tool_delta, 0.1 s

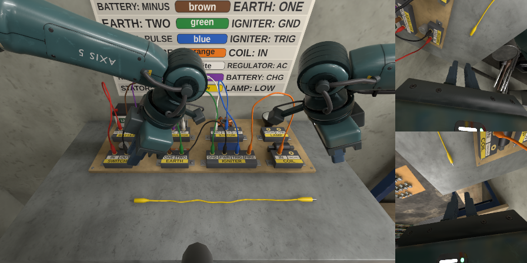R 287 286 272, 51 86 3, 9 -8 99, 17. L -133 289 267, -55 84 2, 21 16 -96, 17. Base. Head 0 40. Camera 468, 0 64 76, 100 0 0

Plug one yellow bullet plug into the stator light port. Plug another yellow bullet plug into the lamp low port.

R526493543500487493500 L520508546500489514500 B500500500
